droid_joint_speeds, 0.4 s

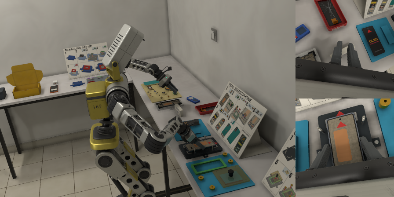R joints 57 57 -85 120 -154 62 70, 468 -194 818, 63 8 -77, 13 -99 0, 74. L joints 17 91 -26 132 -111 39 22, 425 277 948, 63 -33 -70, -47 -88 0, 14. Torso joints 379. Base. Camera 120 -1704 1835, 5 91 -42, 99 -10 -10

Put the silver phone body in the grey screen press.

[-0.04, -0.02, -0.01, -0.04, -0.05, -0.04, 0.01, 0.40, 0.00, -0.01, 0.00, 0.00, 0.00, 0.01, 0.00, 0.87, 0.000, 0.000, 0.000, 0.000]
